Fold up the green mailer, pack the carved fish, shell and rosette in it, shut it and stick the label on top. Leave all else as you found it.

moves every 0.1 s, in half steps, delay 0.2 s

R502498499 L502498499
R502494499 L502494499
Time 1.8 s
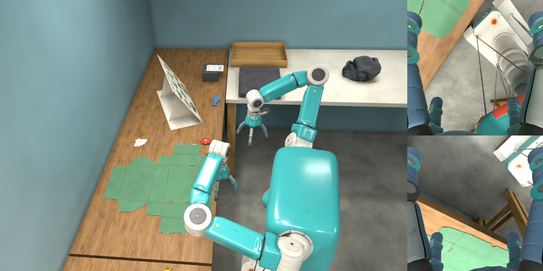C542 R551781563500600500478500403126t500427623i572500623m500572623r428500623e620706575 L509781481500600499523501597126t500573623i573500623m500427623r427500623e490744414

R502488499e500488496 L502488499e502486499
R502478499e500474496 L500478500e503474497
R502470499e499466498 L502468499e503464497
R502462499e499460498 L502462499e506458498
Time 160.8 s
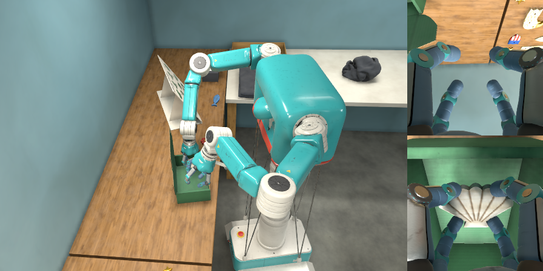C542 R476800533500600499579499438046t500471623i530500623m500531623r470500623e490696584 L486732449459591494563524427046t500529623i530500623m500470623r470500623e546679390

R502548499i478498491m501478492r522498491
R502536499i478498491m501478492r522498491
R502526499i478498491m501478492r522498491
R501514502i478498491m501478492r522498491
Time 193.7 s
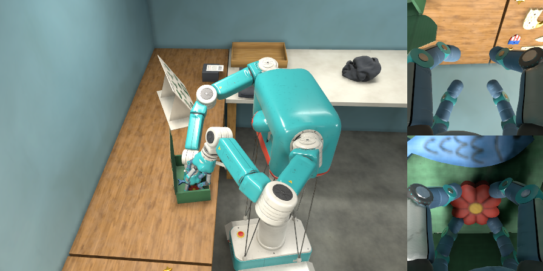C542 R480813503501600499578498438043t500473623i528500623m500529623r472500623e496723564 L486732449459591494563524427046t500529623i530500623m500470623r470500623e548689391

Rt500511496i487497496m499488497r514497496
Rt500503499i497499499m500497499r503499499
R502490499t500499500i501500500m500501500r499500500
R502474499t500498500i502500500m500502500r498500500e495478504
R503456501t500497500i503500500m500503500r497500500e491464504
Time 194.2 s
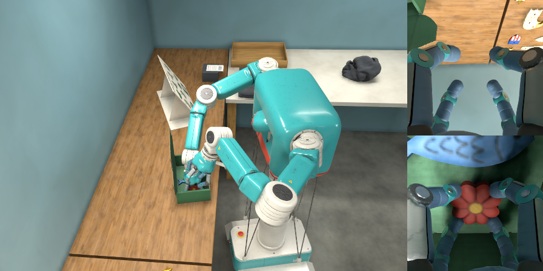C542 R480813503501600499578498438045t500472623i529500623m500530623r471500623e496723564 L486732449459591494563524427046t500529623i530500623m500470623r470500623e548689391

R503434501t500495500i505500500m500505500r495500500e489450509
R505414502t500486500i513500500m500513500r487500500
R510406509498502505500t500480500i519500500m500519500r481500500
R511408521496508510500
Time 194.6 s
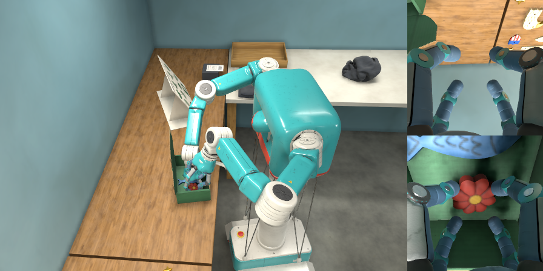C542 R480802503501600499578499438054t500467623i533500623m500534623r467500623e494712566 L486732449459591494563524427046t500529623i530500623m500470623r470500623e548689391

R507414543491520521500e491404556
R500420563487532531500e498394564
R496424580482540540500i502500500r498500500
R493428587479544543500
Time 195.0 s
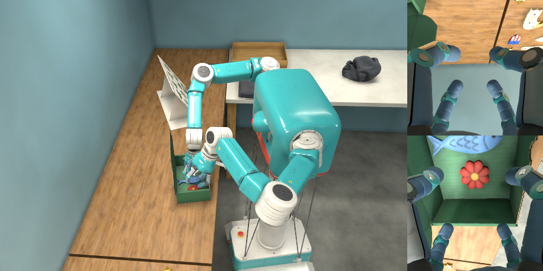C542 R481783510488599495571505430088t500449623i550500623m500551623r450500623e492691578 L486732449459591494564524427046t500529623i530500623m500470623r470500623e548689391

R492430590479546543500
R489430589480548541500
R488428590479548533500
R486426590477548518500
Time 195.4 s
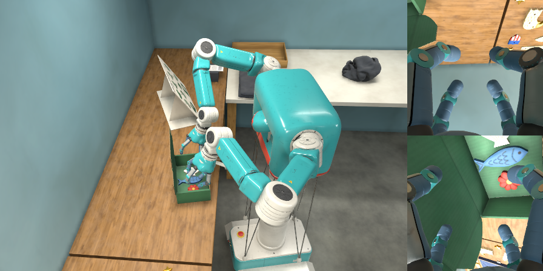C542 R478767529454588490541511409090t500448623i551500623m500551623r449500623e496675594 L487732449459591494563524427046t500529623i530500623m500470623r470500623e548689391

R484424591476550499500
R483424594474550485500
R481424595472548479500
R481422595471546477500e571480613
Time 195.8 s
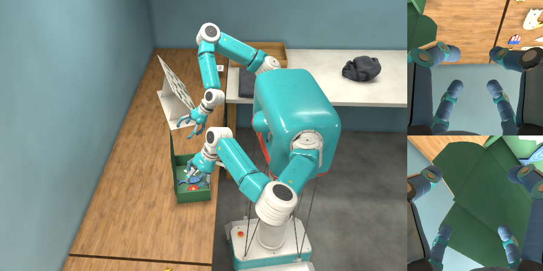C542 R474750549444582495504497400090t500448623i551500623m500551623r449500623e504667617 L486732449459591494563524427046t500529623i530500623m500470623r470500623e548689391

R481422595471548477500
R484430580474542480500
R492460544486522488500
R498488512
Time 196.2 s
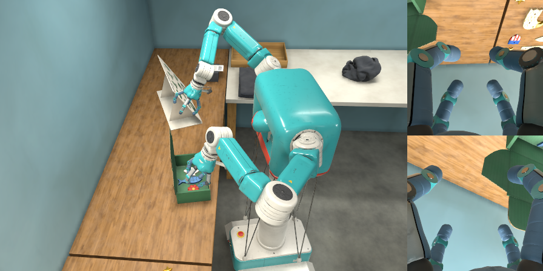C542 R470734570456590494466477409090t500448623i551500623m500551623r449500623e519665640 L487732449459591494563524427046t500529623i530500623m500470623r470500623e548689391

hold
hold
hold
hold
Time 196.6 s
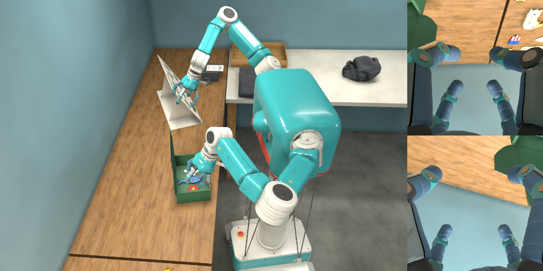C542 R469731573459591493460476411090t500448623i551500623m500551623r449500623e520666641 L486732448459591494564524427046t500529623i530500623m500470623r470500623e548689391

R503498501
hold
hold
hold
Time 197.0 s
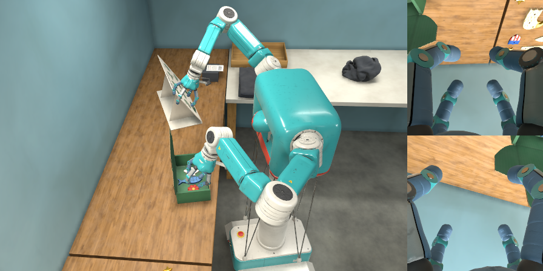C542 R469731573459591493461476411090t500448623i551500623m500551623r449500623e520666641 L486732449459591494563524427046t500529623i530500623m500470623r470500623e548689391

R503500501
Re497492499 Le500496500
Re495484498 Le499490498
Re492480497 L503500501e499486498
R502500499e490480496 Le497484499
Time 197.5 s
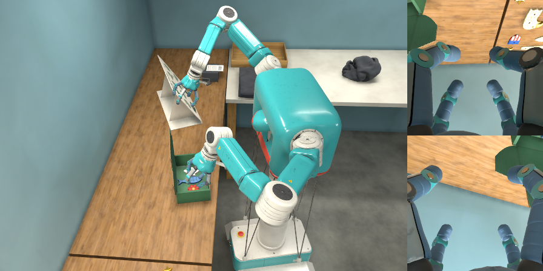C542 R469731573459591493461476411090t500448623i551500623m500551623r449500623e520664641 L487732449459591494563524427046t500529623i530500623m500470623r470500623e547688391

Re487476495 Le497480499
Re487476495 L500498500e497480499
Re488478496 Le497482499
Re488480496 L502498499e497484499
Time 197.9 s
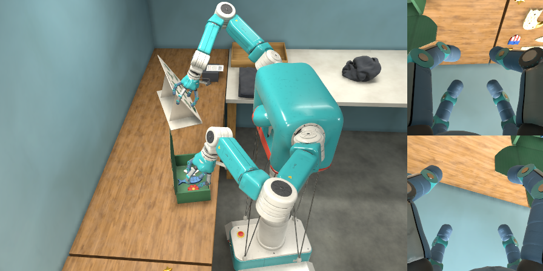C542 R469732573459591493461476411090t500448623i551500623m500551623r449500623e517659640 L486732449459591494563524427046t500529623i530500623m500470623r470500623e547684390

R501496502e490482496 Le497486499
Re492488497 L503496501
R502496499
hold
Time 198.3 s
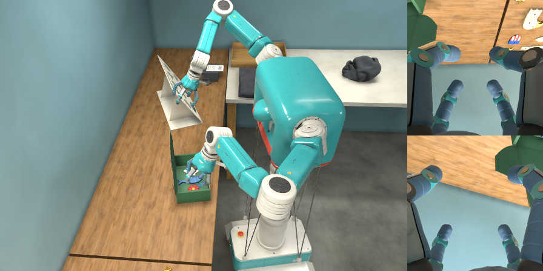C542 R469732574459591493460476411090t500448623i551500623m500551623r449500623e515655639 L487732449459591494563524427046t500529623i530500623m500470623r470500623e547680390

hold
hold
hold
R511500469512476502500t500504500i497500500m500497500r503500500
R520504440523450503500t500513500i489500500m500488500r511500500
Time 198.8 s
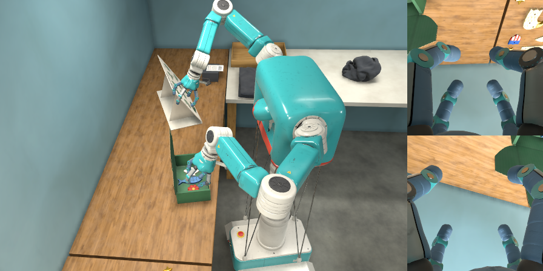C542 R469732573459591493460476411090t500448623i551500623m500551623r449500623e515655639 L487732449459591494563524426046t500529623i530500623m500470623r470500623e546680390

R524506427528440506500t500512500i488500500r512500500
R524506427528440506500t500501500i496500500m500496500r504500500e465484426
R519506427528440504500t500507499i487500498m500488498r513500498e469484420
R512506424528440504500t500502500i497500500m500497500r503500500e472490416
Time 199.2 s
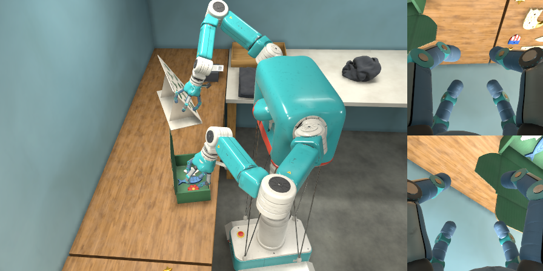C542 R473733559459591494501494400070t500459623i542500623m500542623r458500623e507652626 L487732449459591494563524427046t500529623i530500623m500470623r470500623e546680390

R500506418528442504500t500509499i490500498m500489498r510500498
R487504412528442504500t500499500i503500500m500503500r497500500
R476504410528442504500
R468504414524446501500m500505501
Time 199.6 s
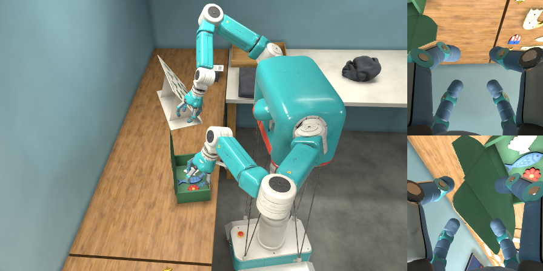C542 R473735541459591495545515412057t500464623i535500622m500534622r465500622e501651607 L487732449459591494563524427046t500529623i530500623m500470623r470500623e546680390

R460502430517456495500i502500501r498500501
R452502448513468490500
R445504471508482484500
R444504486504494479500e484538476
